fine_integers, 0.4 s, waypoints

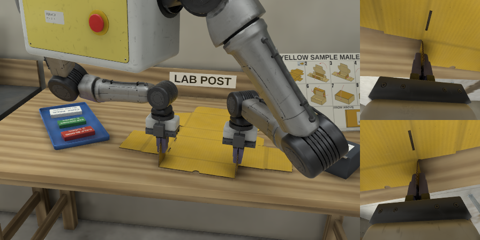R 299 -243 51, 0 0 -100, 23 -97 0, 3. L 246 -14 50, 0 0 -100, 23 -97 0, 3. Base. Camera -663 -528 608, 82 41 -41, 46 -89 2
29907,-24316,5082,-31175,-3653,-56,255,24595,-1403,5014,31184,3605,-73,254,0,0,0

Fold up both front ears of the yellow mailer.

32421,-23462,5042,-30910,-5446,-41,4155,24531,-1362,4956,30933,5386,-79,4154,6,-8,0
